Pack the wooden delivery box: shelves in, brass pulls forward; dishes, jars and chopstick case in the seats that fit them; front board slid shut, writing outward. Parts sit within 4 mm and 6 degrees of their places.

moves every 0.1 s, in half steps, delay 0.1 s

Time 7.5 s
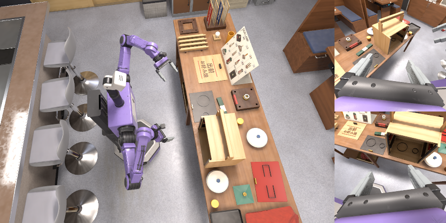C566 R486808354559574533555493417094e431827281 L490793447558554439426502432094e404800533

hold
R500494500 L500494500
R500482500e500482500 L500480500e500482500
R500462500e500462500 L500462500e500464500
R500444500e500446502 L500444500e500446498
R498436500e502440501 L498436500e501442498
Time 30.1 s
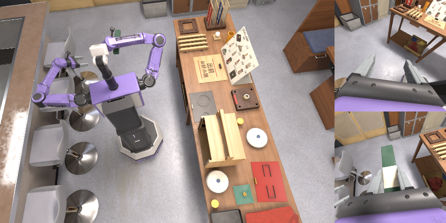C566 R388793530497564577600500504039e468777512 L304850527566554552562500421080e259814415

hold
hold
B499500500
B495500498
B488500496
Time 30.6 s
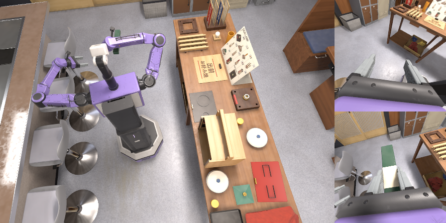C566 R388793530497564577600500504039e468776511 L304851527566554552562500421080e259814415

R501498498500498500500 B481500493
R503496493 B476500491
B470500488
B464500486
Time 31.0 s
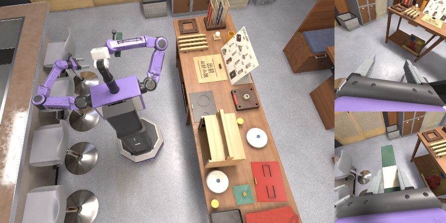C566 R392792522498564577600500503039e471777504 L309850521567554551560500420080e261814411

B458501485
B453501483
B448501482
B444501481
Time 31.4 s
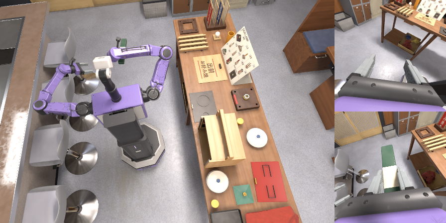C566 R402793505501564576600500499039e480777484 L319851507569554547556500417080e265814401

B440501479
B436501478
R501498498 B433502476
L501498498 B430502475
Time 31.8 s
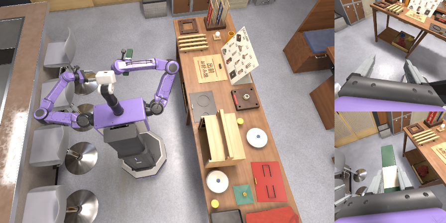C566 R416793476507564576600500491039e493777446 L334851484573554542550500414080e273814380

B428502476
B426502476
B425502474
B424502474
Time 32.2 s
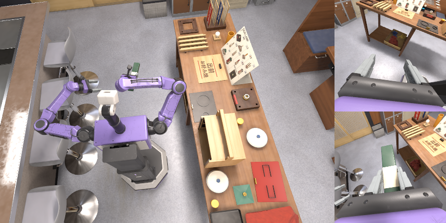C566 R428792448512564576599500485039e501777419 L346850462575554537544500410080e277814365

B424502474
B425502474
L500500500 B426502475
B427502475
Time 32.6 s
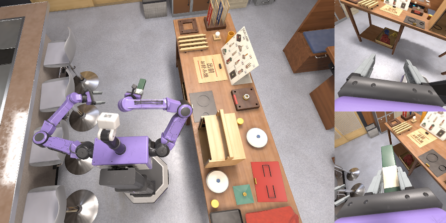C566 R438792414518564575597500477039e509777379 L358850435578554531537500407080e282814343

B429502476
R500500500 B432501477
B435501478
B438501478
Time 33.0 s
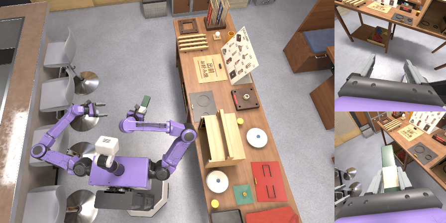C566 R445792383523564573595500470039e514777342 L366850409580554526531500405080e284814323

B442501478
B446501481
B451501483
R499500502 L498500500 B457501485
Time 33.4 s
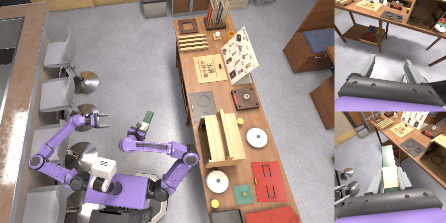C566 R450792356527564572593500464039e516777311 L373850387581554521525500403080e286814306

B462501487
L499502502 B468501489
B473500492
B479500494
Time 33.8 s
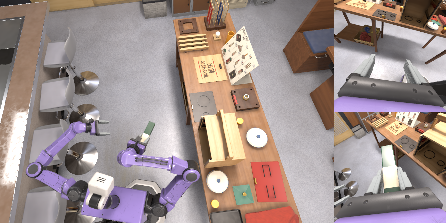C566 R452792340530564570592500461039e516777290 L376850374582554518521500402080e286814295

B486500495
B493500496
hold
hold
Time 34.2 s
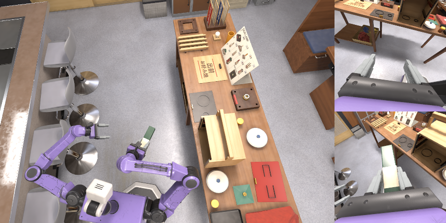C566 R452792334531564570592500460039e516777283 L376850369582554517520500402080e285814290

hold
hold
hold
B501500498
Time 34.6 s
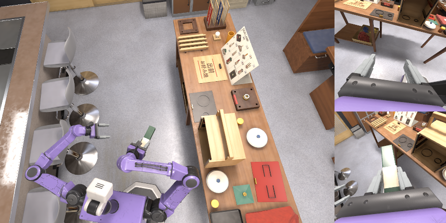C566 R452792334531564570592500460039e516777283 L377850369582554517520500402080e285814290

B506500493
B515500484
B523499474
B531499464
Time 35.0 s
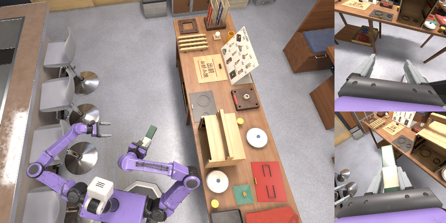C566 R455792336533564569590500457039e517777283 L381850373583554515517500402080e287814295

R505502505 L505502505 B539498456
B546498448
R504500501 B552497441
L504502501 B557497436
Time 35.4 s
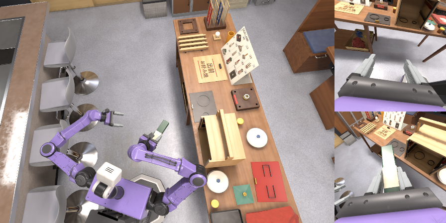C566 R476792348544564563582500443039e529777285 L408850396584554501501500400080e304814336

B562496430
B566495426
L504500501 B570495422
B572495421
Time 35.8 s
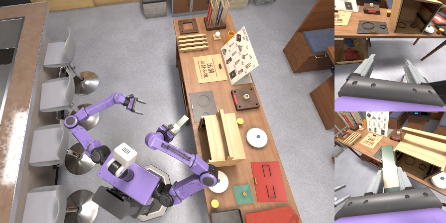C566 R506792358556564552568500427039e544777285 L451850419582554483480500402080e336814383

B573494419
R503500497 B573494418
B573494420
L501498496 B571495422
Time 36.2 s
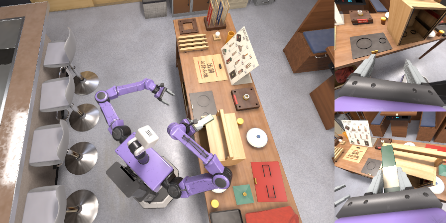C566 R542792361567564537548500413039e561777280 L503851434576554463457500410080e382813426

B568495425
B565495429
R497498497 B561496433
B555496440
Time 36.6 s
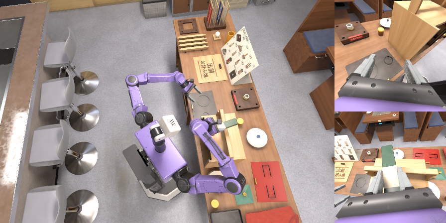C566 R570793357573564523531500405039e571777275 L546851437567554450440500420080e420813449

L498498499 B549497446
B542497453
B535498462
R494498499 B527498471
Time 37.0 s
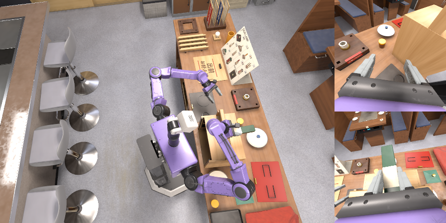C566 R594793349576565511514500401039e582777267 L583851432557554439427500431080e467813467

B520499480
L494498501 B511499488
R494496501
hold
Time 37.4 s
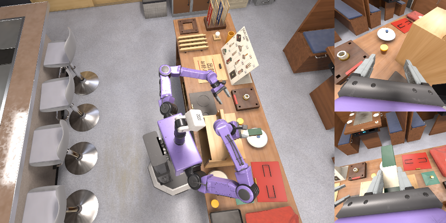C566 R600793347576565508511500401039e585777266 L592851430555554437425500434080e477813470

L494496499
hold
hold
hold
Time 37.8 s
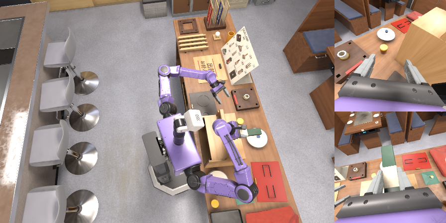C566 R599792347576564508511500401039e585777266 L591850430555554437425500434080e477814470

hold
hold
R513508493500494500500 B500500500
R532518486500484500500
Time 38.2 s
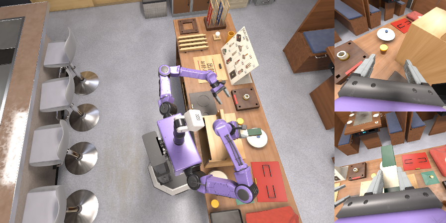C566 R599793347576564508511500401039e585777266 L591850430555554437425500434080e477814470

R558534474500472500500
R576546464500462500500
R586558455500454500500
R589564452502452500500
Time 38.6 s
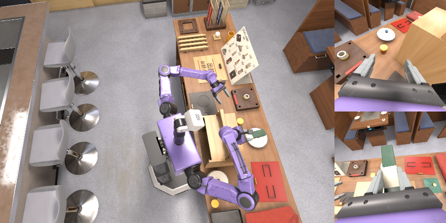C566 R608798343574565520526500404039e588787258 L591850430555554437425500434080e477814470

R589566452502452500500
R589568452502452500500
R587570451500450498500
R586574449501450498500
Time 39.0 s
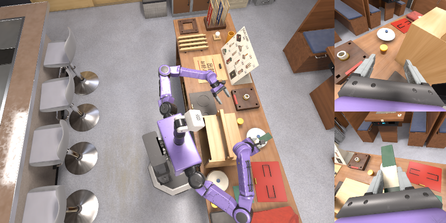C566 R625811334564565542555500417039e583811236 L591850430555554437425500434080e477814470

R584580445502450500500
R581586444502452500500
R577592443502452500500
R572598442502454500500
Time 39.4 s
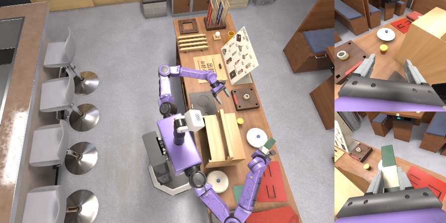C566 R638825326549564558576500435039e572818225 L591850430555554437425500434080e477814470

R568604441502456500500
R561606438502458500500
R557610437502458500500
R553612438502460500500
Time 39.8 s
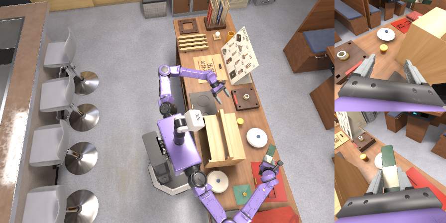C566 R648840317535564568589501454039e569820222 L591850430555554437425500434080e477814470

R551614439500462498500
R549614439500464498500
R547616437500464498500
R545616438500464500500e545542541
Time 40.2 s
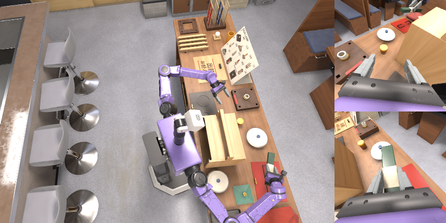C566 R656859307519564575597501474039e572823224 L591850430555554437425500434080e477814470

R542618436500466500500
R541614439502468500500
R533596449501474498500
R526572461500480498500
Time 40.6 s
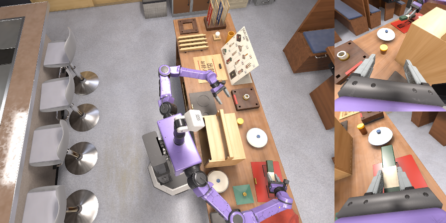C566 R664878297504563577600501494039e580830232 L591850430555554437425500434080e477814470

R515544476498488499500
hold
hold
hold
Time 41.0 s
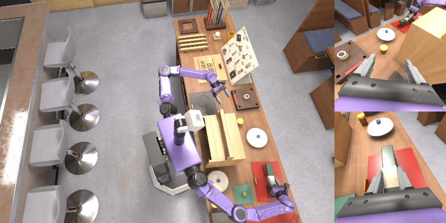C566 R666886292499564577600500501039e585834239 L591850430555554437425500434080e477814470

hold
R500514500500498498500
R502528500
R502540500501498498500
R504542499
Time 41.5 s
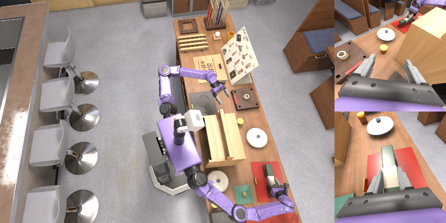C566 R666888293499564577600500502039e586835240 L591850430555554437425500434080e477814470

R502536500
R502530500
R500522498
R500516500
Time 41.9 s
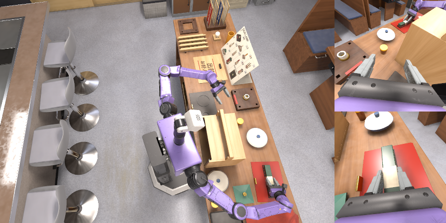C566 R667895292499563577600499502039e587838242 L591850430555554437425500434080e477814470

hold
R500504500
hold
hold
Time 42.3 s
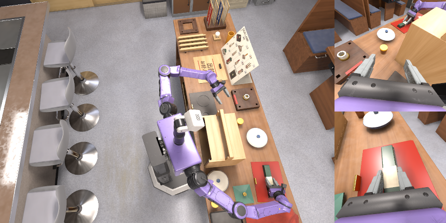C566 R667896292499564577600499502039e587838243 L591850430555554437425500434080e477814470

R500502500502500500519
hold
hold
hold
hold
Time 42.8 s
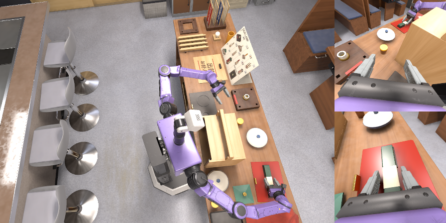C566 R667896292499564577600499502058e587838243 L591850430555554437425500434080e477814470

hold
R500482500 L513512493
R500466500 L531528482
R499450504 L556552466500502502500
R497444515 L576572455
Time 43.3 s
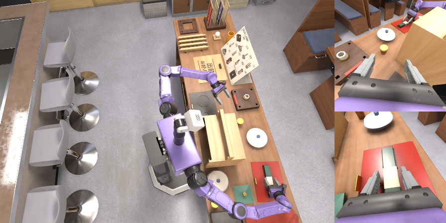C566 R667894292499563577600499502058e587837242 L593852429555554437425500434080e479813470

R496448542504502501500 L588586448502502500500
R491452576511502502500 L593592443502502500500
R486460604515504501500 L593592441500502498500
R484464621518506500500 L587590440500502498500e611544474
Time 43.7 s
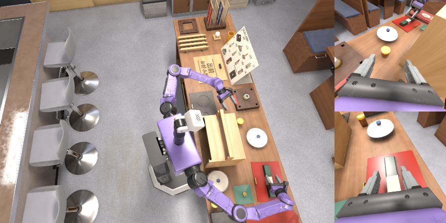C566 R666885300500561579600499501058e585834240 L608866420553555436423500436080e502813468

R481472630518506500500 L572578448e589550475
R482476634518506500500e506522517 L554560458
R480482634518506500500 L533536474
R479484635520506499500
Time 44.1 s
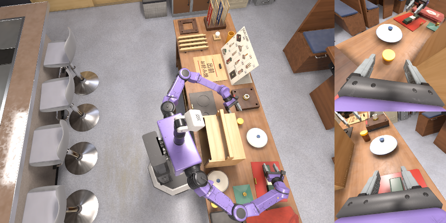C566 R664881319502554584600499498058e586836241 L619878412553555435423500437080e513819465

R479486635520508499500
R479488635520508499500
R480490634520508499500
R481490628518506500500
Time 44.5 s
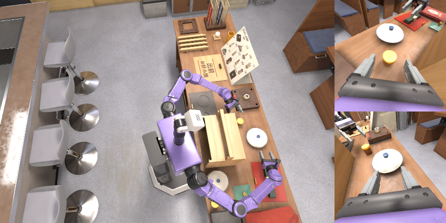C566 R660878341505545589600500494058e588841246 L621880411553555435423500436080e515820464

R484492607516506498500
R486494581512504499500
R493498547
hold
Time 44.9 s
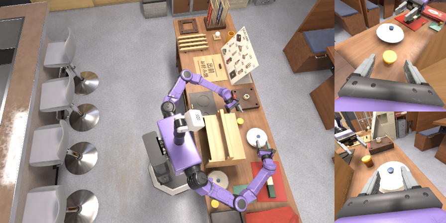C566 R657877359508536593600500491058e590845253 L621880411554555435423500436080e515820464

hold
hold
L509510487
Re500498500 L520524473e525524486
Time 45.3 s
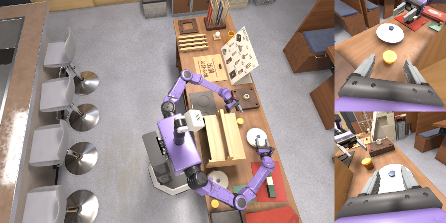C566 R657877362509535593600500490058e591846255 L621880411554555435423500436080e515820464

L535542457
R500500500 L541554449
L536554454
L527548465500500500500
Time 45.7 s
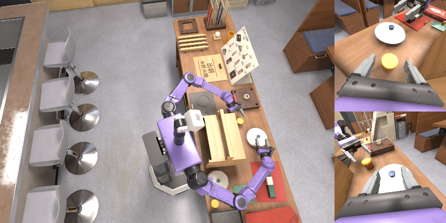C566 R657877362509535593600500490058e591846255 L626887404553555435423500437080e521825461

L517534477
L509524487
L505512495
hold
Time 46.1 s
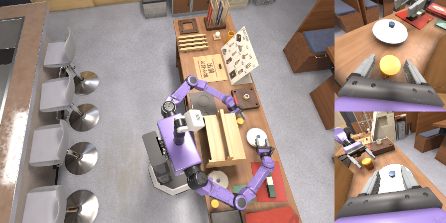C566 R657877362509535593600500490058e591846255 L629892400553555435423500437080e526829458

hold
L500500500500500500460
hold
hold
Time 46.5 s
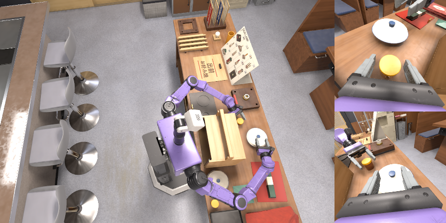C566 R657877362509535593600500490058e591846255 L629893400553555435423500437062e526830457

hold
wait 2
L500480500
R501498498 L500458500
L500420500
